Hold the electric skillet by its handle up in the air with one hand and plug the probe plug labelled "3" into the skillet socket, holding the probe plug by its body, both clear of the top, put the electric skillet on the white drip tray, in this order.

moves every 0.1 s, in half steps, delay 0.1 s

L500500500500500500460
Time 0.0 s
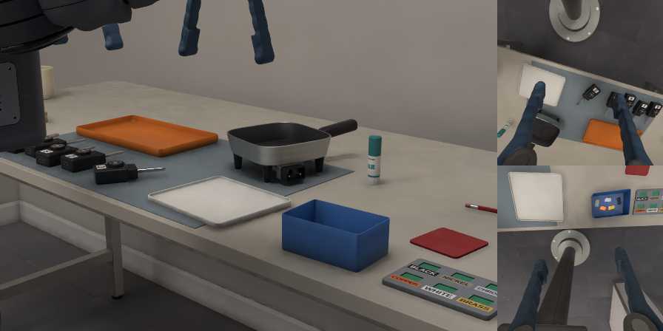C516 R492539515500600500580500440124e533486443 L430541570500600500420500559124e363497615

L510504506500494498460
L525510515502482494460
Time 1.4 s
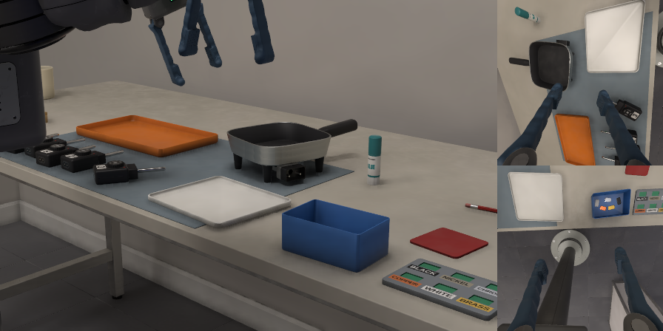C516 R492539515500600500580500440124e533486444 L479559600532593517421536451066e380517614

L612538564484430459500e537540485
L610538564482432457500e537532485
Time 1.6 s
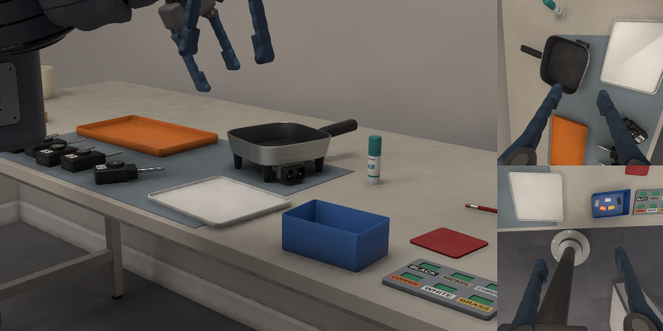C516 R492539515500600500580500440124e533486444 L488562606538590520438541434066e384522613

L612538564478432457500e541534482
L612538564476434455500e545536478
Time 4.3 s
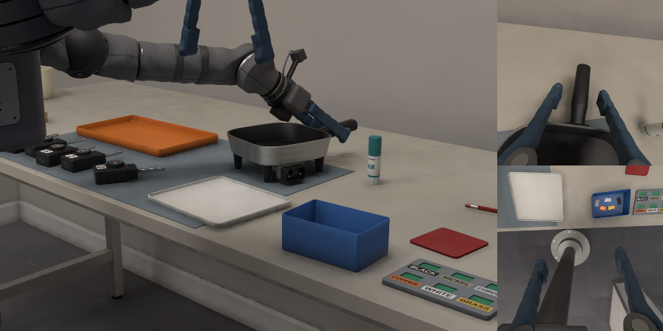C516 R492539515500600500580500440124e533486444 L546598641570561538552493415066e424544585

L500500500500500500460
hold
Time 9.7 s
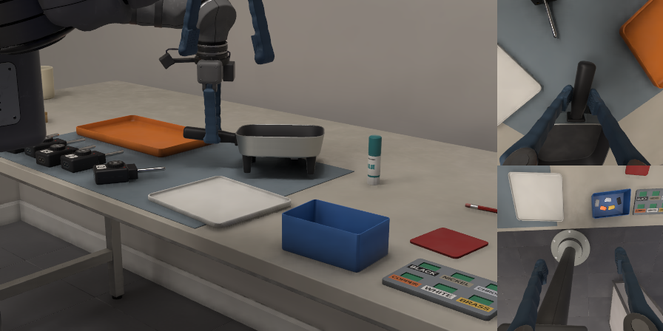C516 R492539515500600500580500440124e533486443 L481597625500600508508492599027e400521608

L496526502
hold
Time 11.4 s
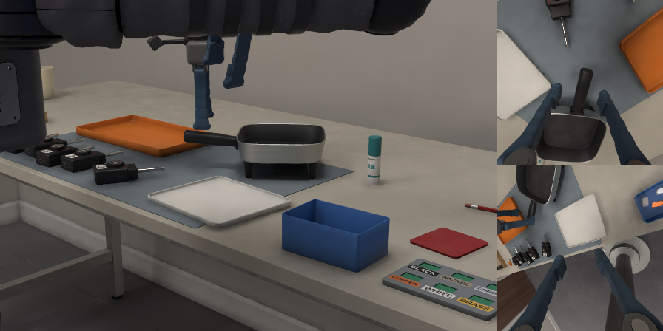C516 R490549544483590540542544420055e536510445 L475585622500600507502493600068e393517611

R476544607553550532500e476642499 L419484473494484504500
R474546607555546530500e464648503 L417492473494484506500
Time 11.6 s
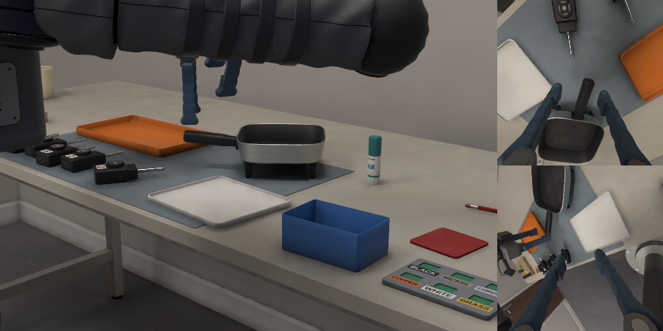C516 R488553554483581556524559423055e535521445 L469583619499600506498494600068e387515613

R476548609557542528500 L415494473494484506500
R480550613557534524500 L417494471496484506500
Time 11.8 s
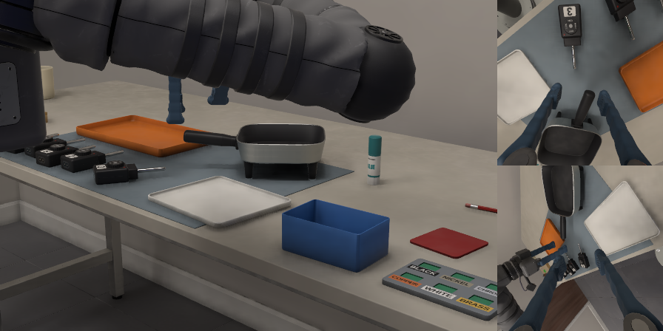C516 R485557563484570570507572431055e532533446 L461582617498600504493496600068e381515614

R487552618553526520500 L417496471496484504500
R495552620548514512500 L417498471496484504500
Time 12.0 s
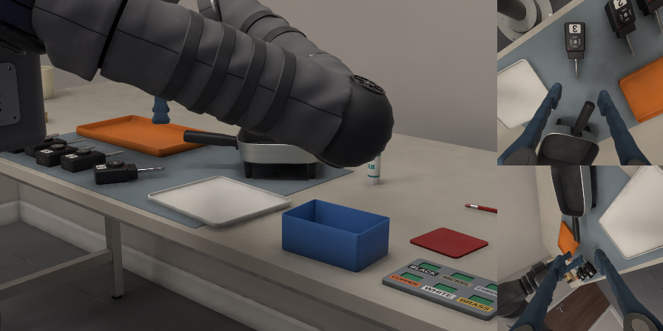C516 R484562574487556582495582443055e527546447 L454582614496600503488497599068e374515615

R503552620542504506500 L415500473494486506500
R511550621534496499500 L417506473494486506500
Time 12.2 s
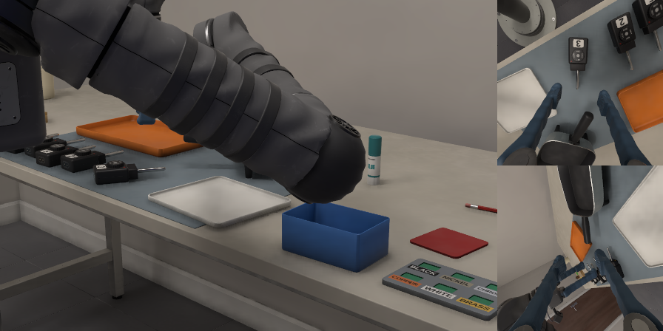C516 R483566584488544589489588455055e521558450 L446581611496600502483497598068e368515615

R517552619528490495500 L421516473496484506500
R518558613526488493500 L431536475496486504500
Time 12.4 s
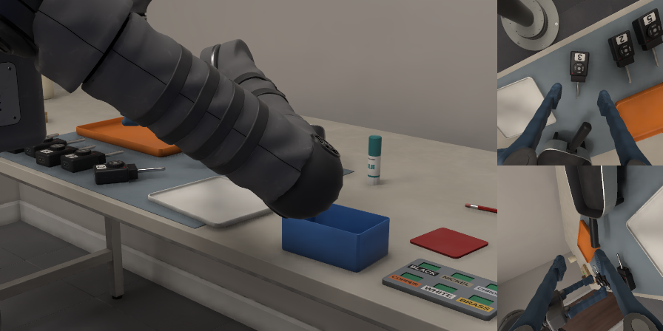C516 R484571595486535592490592463055e515564454 L439582609494600500479499598068e361515615

R518568603524488495500 L445552482496488504500
R517588581524492501500 L464562489498492504500
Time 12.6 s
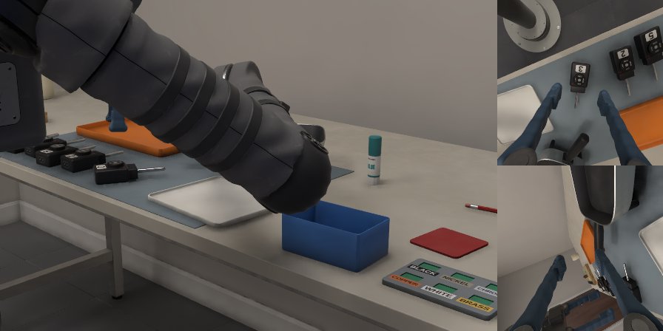C516 R485576605482529594493595470055e512565460 L433585606493600499474499597068e356517615

R518598557522498505500 L482562493498494502500
R519590531518502507500 L492550496
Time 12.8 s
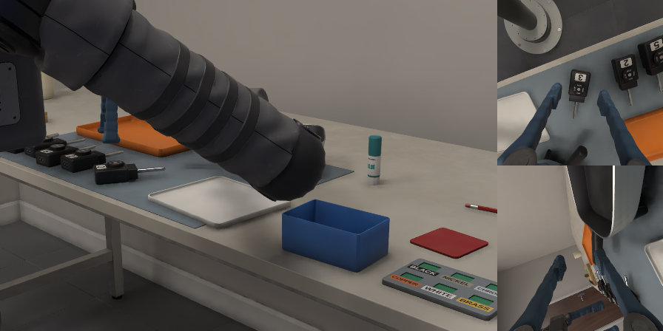C516 R486584612479522595493597476055e511563466 L430591605492600498472500596068e353519614

R517568517514504507500 L496536500500498500500
R512540508 L498520500500498500500
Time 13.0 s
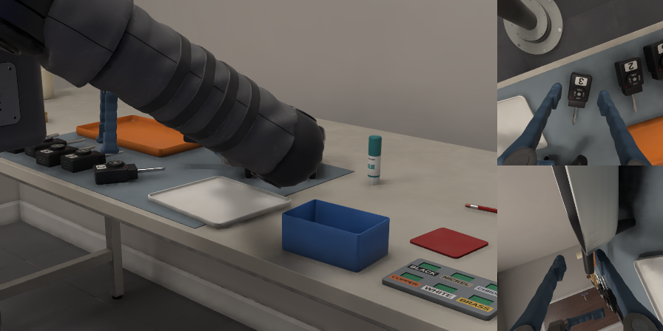C516 R487592615479516596490598481055e511560471 L430595605492600497471500596068e352521614

R506520502 L500510500
hold
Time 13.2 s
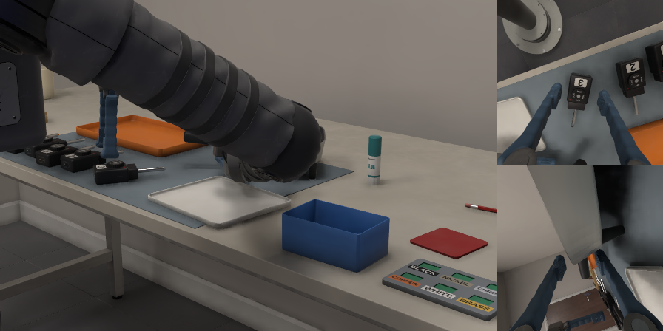C516 R488595615480514597489598484055e511558474 L429597605492600498470500596068e352522614

hold
hold
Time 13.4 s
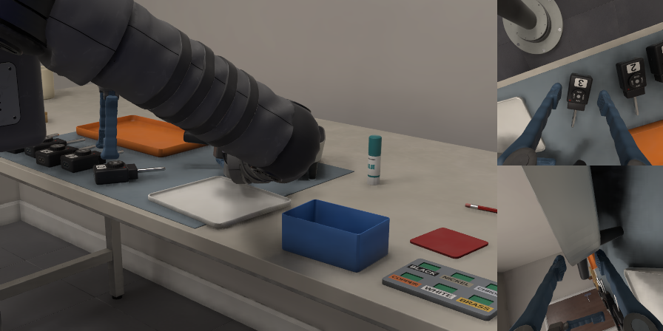C516 R488596615480514597489598484055e510558474 L429597605492600497470500595068e352522614

R499502518 L500516500e500518498
R497504536 L498536498e498532494
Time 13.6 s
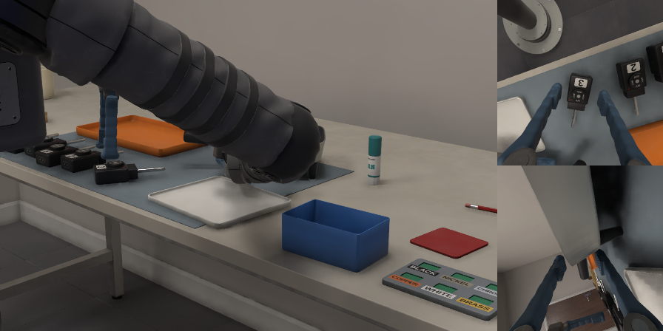C516 R488596615480514597489598484055e510558474 L430597605492600497470500595068e352523614

R494506554 L494556498e498542492
R492508560 L494562498e496544490
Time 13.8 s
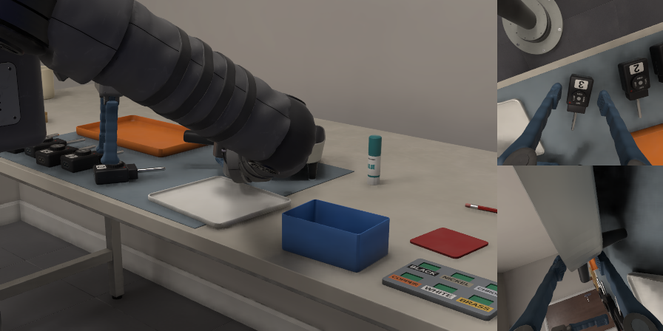C516 R487596619480514597488598484055e509557477 L429601605492600497470500595068e352525613

R494506554 L494554500e496538492
R494504542 L496542500e498530492
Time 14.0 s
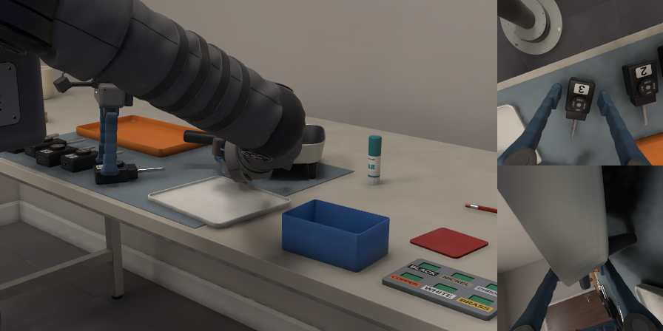C516 R487597624480514597489598484055e506554483 L429607605492600497470500595068e352529612

R497504524 L498524500
hold
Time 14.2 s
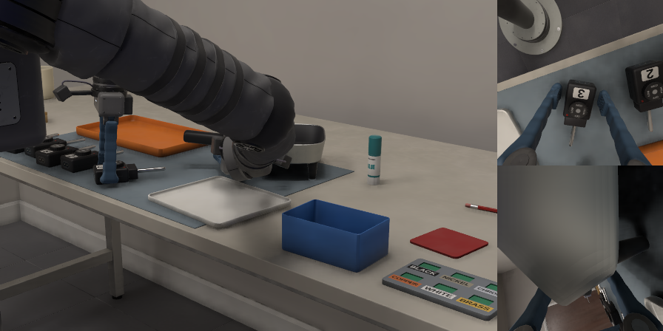C516 R486597628480514597489598484055e503553488 L428610605491600497470500595068e352532612

hold
R500500500500500500460 L500500500500500500460
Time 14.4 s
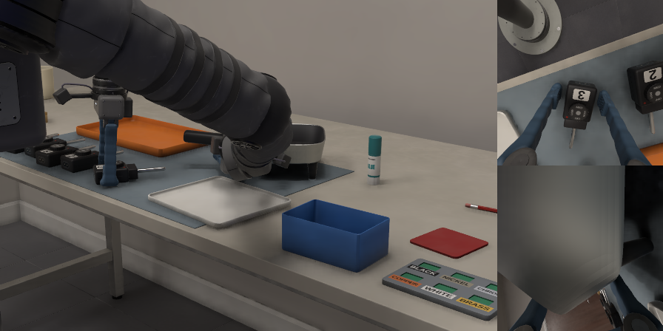C516 R486597628480514597489598484055e502552490 L428611605492600497470500595068e352533611

R500500500500500500460 L500500500500500500460
R500500500500500500460 L500500500500500500460
hold
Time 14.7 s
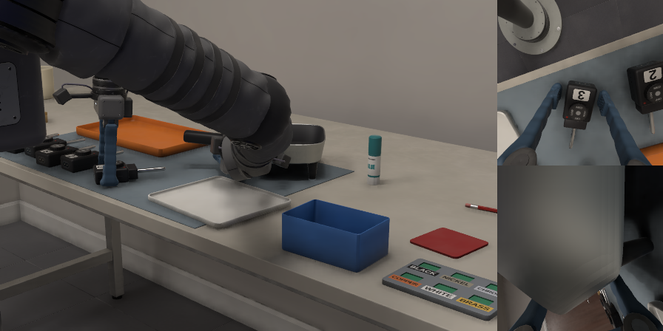C516 R486597628480514597489598484055e502552490 L428611605492600497470500595068e352533611

R500500500500500500460
R500500500500500500480 L500500500500500500460
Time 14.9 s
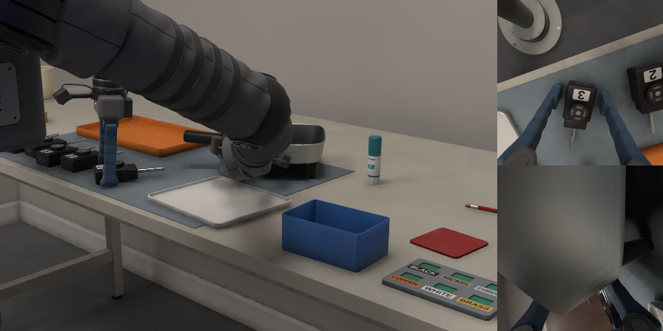C516 R486597628480514597489598484020e502552490 L428611605492600497470500595059e352533611

L500500500500500500490
L500500500500500500490
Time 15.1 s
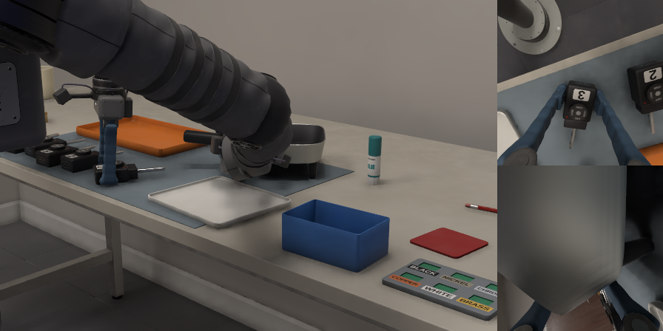C516 R486597629480514597488598484019e502552490 L428611605492600497470500595049e352533611

L500500500500500500490
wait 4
R504490496506500504500 L500480500
R508476492512500510500 L500456500
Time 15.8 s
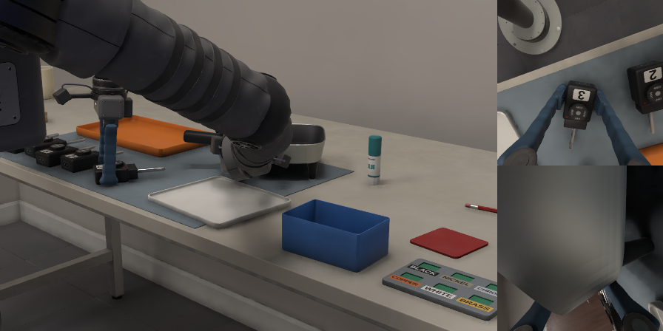C516 R486597629480514597488598484018e502552490 L428611605492600497470500595049e352533611

R519456487521502519500 L500422500500502500500
R525438483527504523500 L502396502500504502500
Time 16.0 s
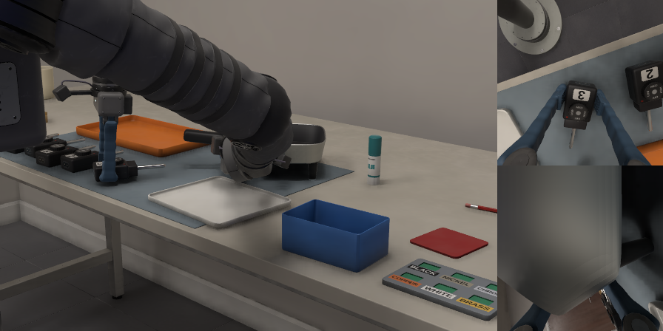C516 R486596628479511597486598486018e502553489 L428608605492600497470500595049e351531612

R527418479533504523500 L508384510502514504500
R527400479537502517500 L515386519502524506500
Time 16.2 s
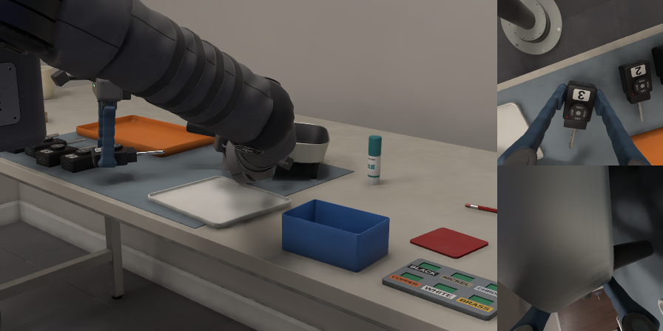C516 R488591627480503598479598493018e503554487 L428600605492600498471500596049e351528612

R519380483534500501500 L521406527504534508500
R505368482529496483500 L523426531504540510500
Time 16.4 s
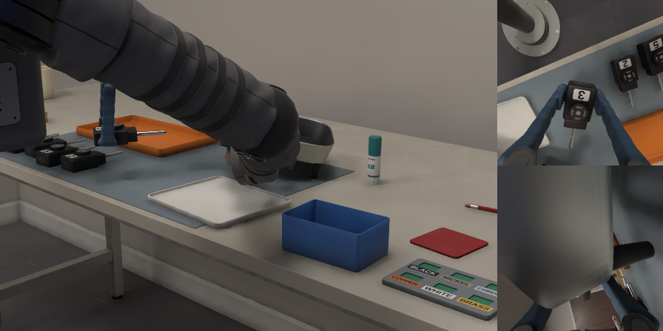C516 R491584625481491598471596503018e504555485 L430589606491600499477499597049e352523614

R486378459521488473500 L525440533504542510500
R469402429515476473500 L527444535504544510500
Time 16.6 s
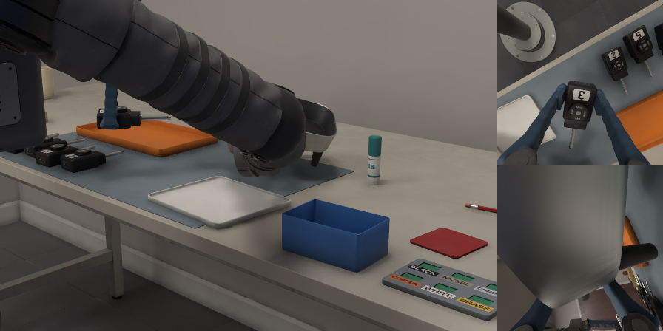C516 R492573623481482597473596512017e507554482 L431582609488599501489498599049e356519615

R456438398511466478500 L527446535504544510500
R447466382507460484500 L527446535504544510500
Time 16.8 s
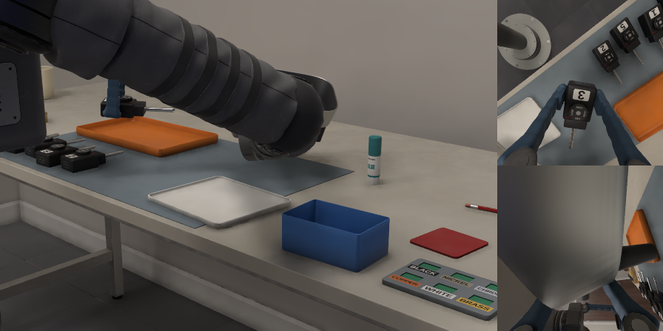C516 R490563618474480594480597515017e513550477 L434577612485599503503497600049e360515615

R443484374504458488500 L525446535504544512500
R441490370504458490500 L525446535502544512500
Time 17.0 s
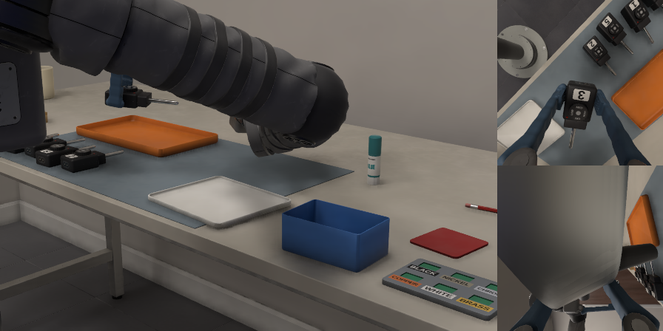C516 R486559608463479590482597515017e520545471 L436573615483598506517496599049e364511616

R443492368504458490500 L527446535502544512500
R443494368506458490500 L527446535500544512500
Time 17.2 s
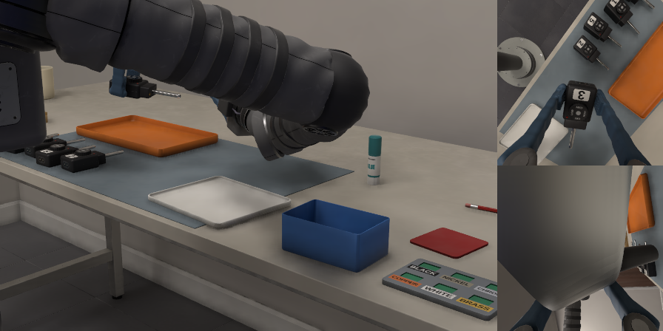C516 R481558596452478585482597514017e525541465 L438568619480598509530497595049e368506615

R443492368506456490500 L527448531500544512500
R443492370506456490500 L529452525500544512500
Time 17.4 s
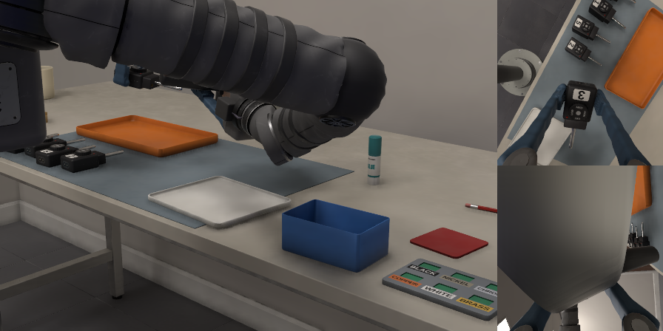C516 R476558585441478578481597513017e528537459 L441563622478597512543499590049e371501615

R445492372506458492500 L534464509500542512500
R449494376506460492500 L540478492500540512500
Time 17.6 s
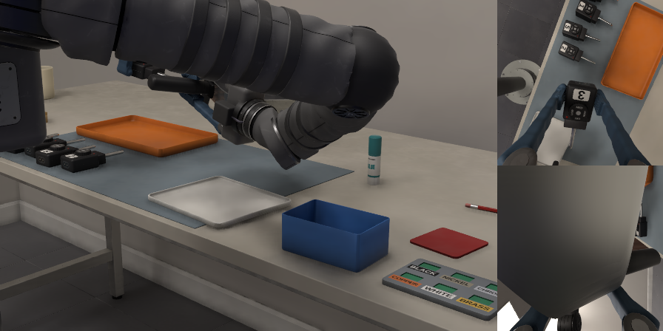C516 R471557573431478569481597512017e530533455 L443559624476596514555501584049e375497614

R458496396506466494500 L539494475500534510500
R469496423506474494500 L535502469500526508500
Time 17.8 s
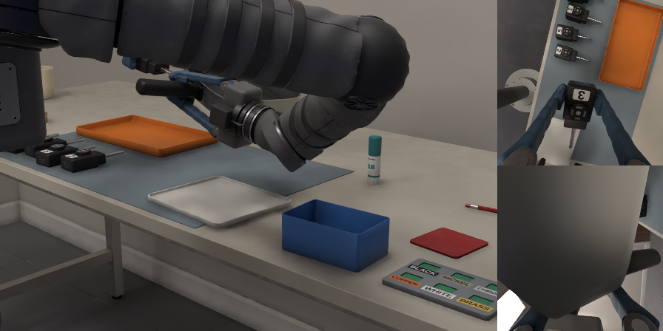C516 R467557562423478560481598511017e532530451 L446556624474595517565504576049e380494613

R482498455 L521504479
L510502488498506502500
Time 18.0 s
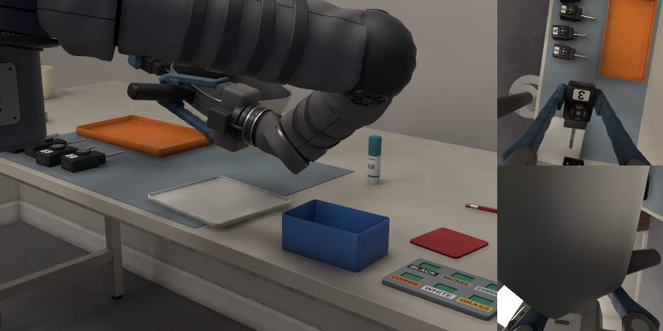C516 R464556554418478553481598511017e533529448 L450557622473594519571506570049e384493612

hold
R498498500 L500500500
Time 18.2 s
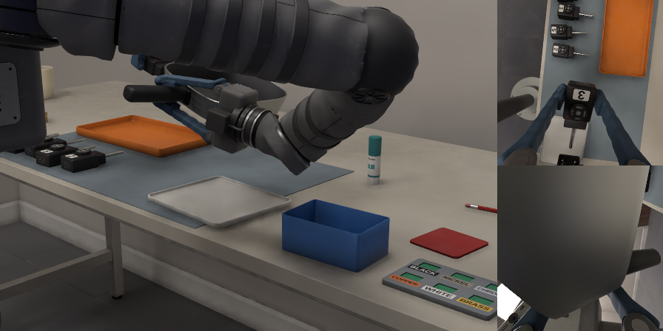C516 R463556551417478551481598511017e533528448 L451557620473594520573507568049e385493612

hold
R500498500504500494500 L500500498
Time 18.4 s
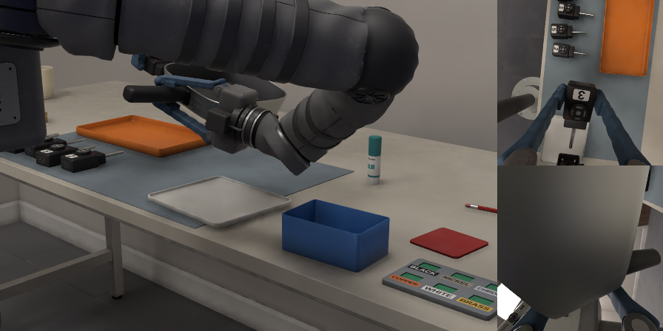C516 R463556551417478551481598511017e533528448 L451557620473594519573507568049e385493612

R500498500 L508498490502500500500
L517496481504500500500
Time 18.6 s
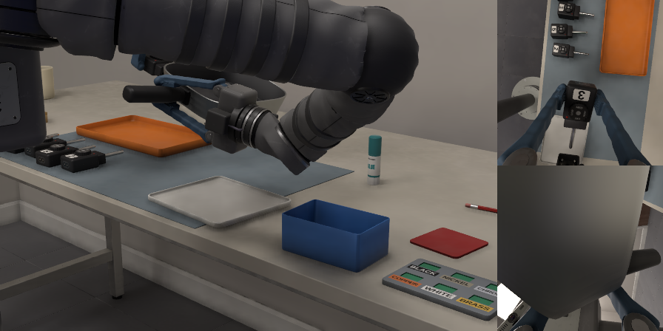C516 R463556551417478551481598511017e533528448 L451557620473594519573507568049e385493612

L523494473506500500500
L525496469506500500500
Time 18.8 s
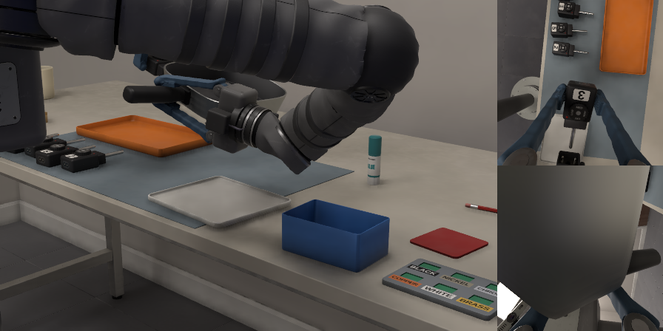C516 R463556551417479551482598511017e533528448 L453557618473594521573506568049e387493612

L525500469
L527504469
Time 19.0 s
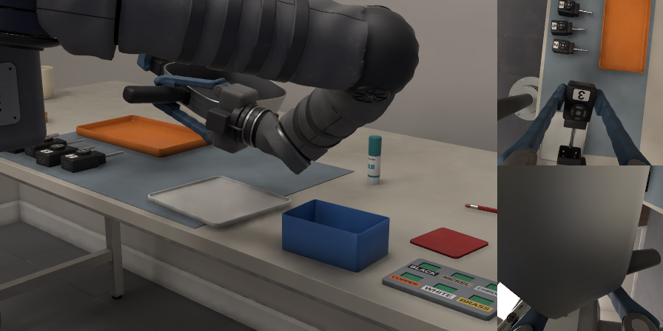C516 R463556551417479551482598511017e533528448 L455556616473593523573505568049e389492611

R500498500504500496500 L527506469
L525508469
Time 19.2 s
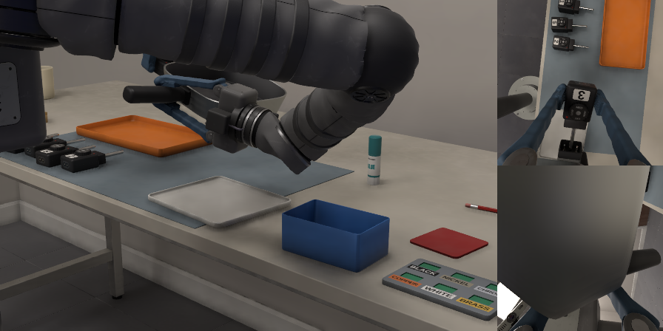C516 R463556551417479551482598511017e533528448 L458557613472593523573505568049e392492610

L525510471
L523512471
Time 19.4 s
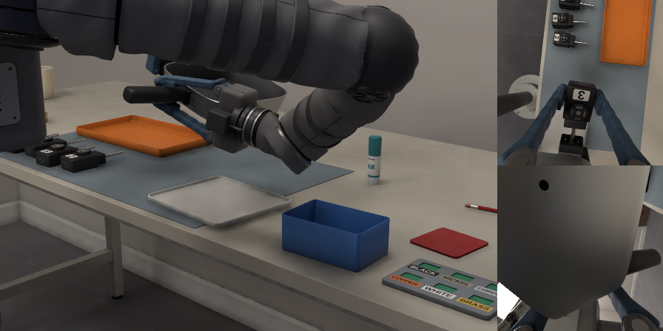C516 R463556551416479551482598512017e533528448 L460558611472593523573505569049e395493609

R498496500504496496500 L519508477
R496496500506492496500 L513504484
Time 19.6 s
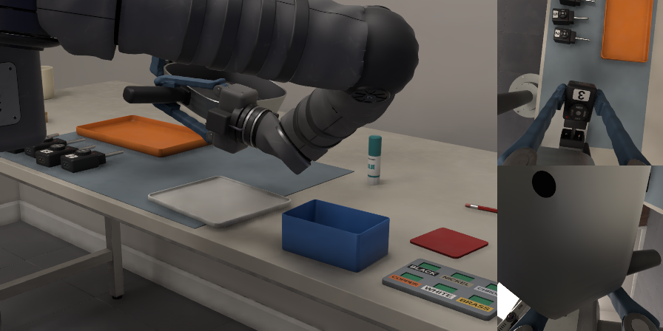C516 R463556551416479551482598512017e533528448 L462559608472593523573505568049e398494608

R494496502508490496500 L508502490500502500500
R490494502508488496500 L508504488
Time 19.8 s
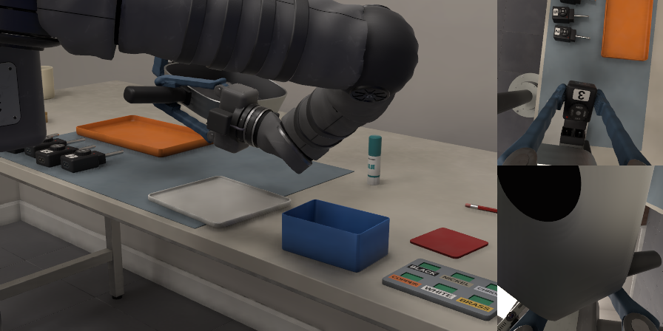C516 R463556551416479550482598512017e533528448 L463559607472593523573505569049e399494608

R488492502508484498500 L511504486
R486492501508482496500 L511502486
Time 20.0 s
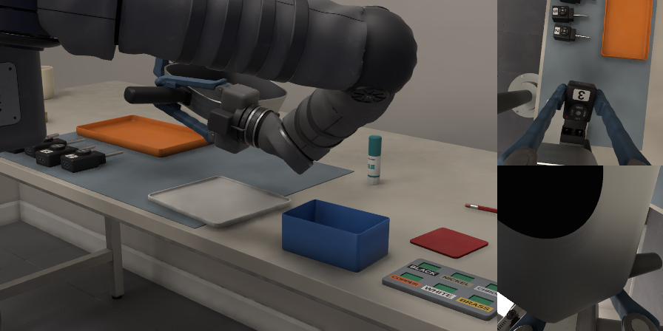C516 R463556551415478549482598512018e533528449 L464560607472593523573505568049e400494608

R486492501510482496500 L513502486
R484492501510480496500 L513502482
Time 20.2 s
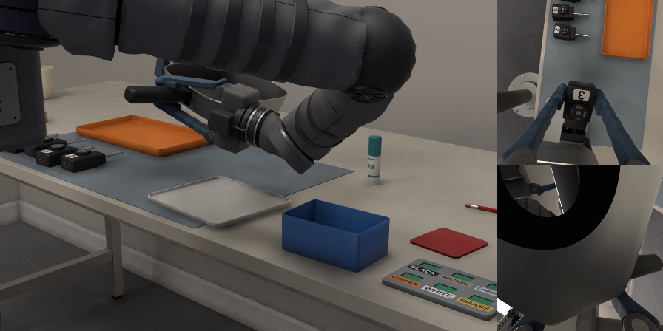C516 R463556551415478548482598513017e533528449 L464560606472593523573504569049e400494607

R482490501510476496500 L513504480
R480490503510474496500 L515504479500504500500
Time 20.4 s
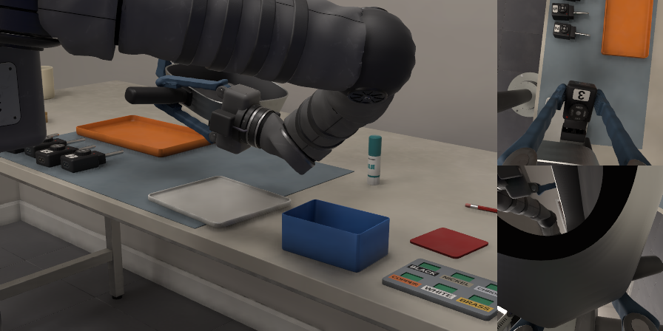C516 R464557551415478547482597514018e533529449 L465560606472593523573504569049e401494607

R476488503510472498500 L515504477
R474488505512470498500 L517502475
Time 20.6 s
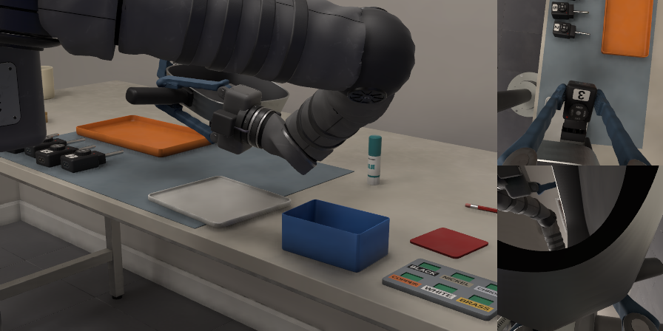C516 R464557551414478546482597514018e533529450 L466561605473593524573504568049e402495607

R476488503 L519504473
L525506469
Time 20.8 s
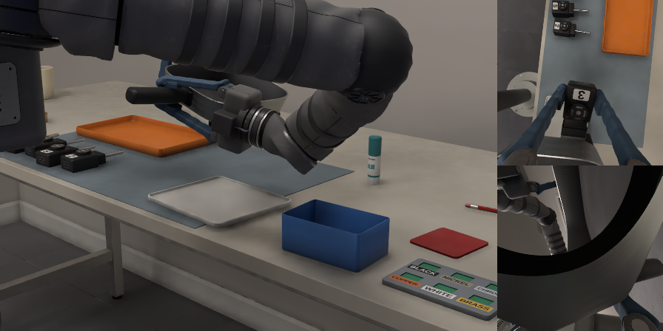C516 R464557552414477545482597514017e532529451 L467561604472593524572504569049e403495606

L527508463
R476488503508476496500 L527506465498504498500
